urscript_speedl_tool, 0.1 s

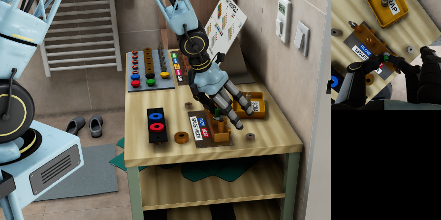R 124 638 1169, 27 94 23, 74 -5 -67, 8, tips 0 -16 174, 30 98 175, 0 16 177, -30 98 175. Camera 724, -3 47 88, 100 6 0

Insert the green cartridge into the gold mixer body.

speedl(in_tool([0.005, 0.003, -0.018, 0.00, 0.00, 0.00]), a=5)
rq_move(244)
set_thumb([0.000, -0.024, 0.002])
set_index([0.000, 0.000, 0.000])
set_middle([0.000, 0.010, 0.012])
set_ring([0.000, 0.000, 0.000])
